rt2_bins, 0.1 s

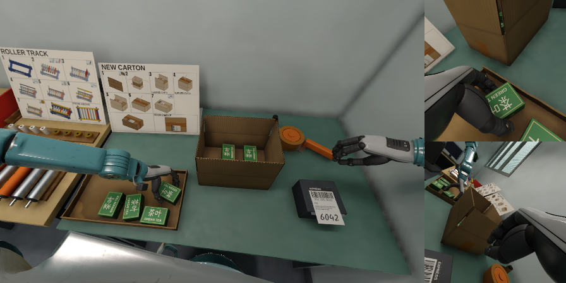R 463 -287 207, 13 40 -91, 27 86 42, 6, tips 15 37 124, 21 57 126, 4 58 125. L 330 217 31, -34 -26 -90, -91 32 25, 63, tips 15 -7 125, 21 -86 125, 4 -85 125. Base. Head 12 52. Camera 132 16 623, 60 13 -79, 21 -98 0

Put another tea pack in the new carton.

0 128 128 128 128 128 128 240 128 128 128 128 128 128 128 128 128 128 128 128 128 128 128 108 128 127 128 128 129 128 128 129 128 128 128 128 128 128
